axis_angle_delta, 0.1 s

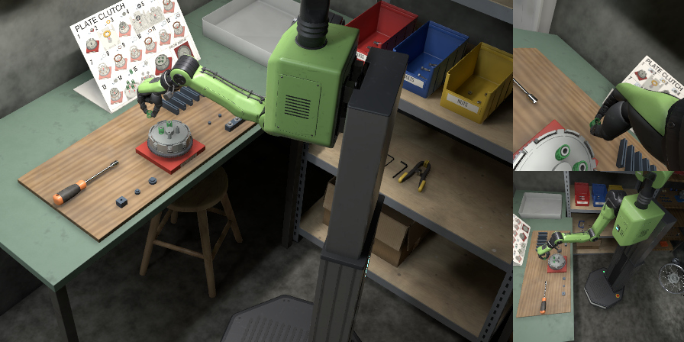R 563 -216 975, 9 -2 -100, 98 -16 9, 3, tips 15 34 125, 15 61 126, 7 45 64, -10 42 57. Base. Camera -224 1272 2317, 21 -70 -69, -95 -32 4

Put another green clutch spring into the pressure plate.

position: 0.0 0.0 0.0; gripper: 0.1; thumb: 0.0 0.8 -0.2; index: 0.1 -0.8 -0.2; middle: 0.0 0.0 0.0; ring: 0.0 0.0 0.0
base: 0.0 0.0 0.0
